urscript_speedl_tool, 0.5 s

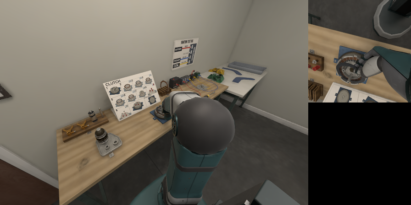R 88 515 577, -10 37 92, 12 92 -36, 0, tips 16 40 124, 24 52 125, 8 53 125. Base. Head -32 37. Camera 592, 0 60 80, 100 0 0

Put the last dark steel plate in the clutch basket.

speedl(in_tool([0.000, 0.000, 0.000, 0.00, 0.00, 0.00]), a=5)
rq_move(225)
set_thumb([-0.002, -0.013, 0.001])
set_index([0.000, 0.014, 0.000])
set_middle([-0.001, 0.015, 0.000])
set_base([0.000, 0.000, 0.000])
set_head([0.00, 0.00])
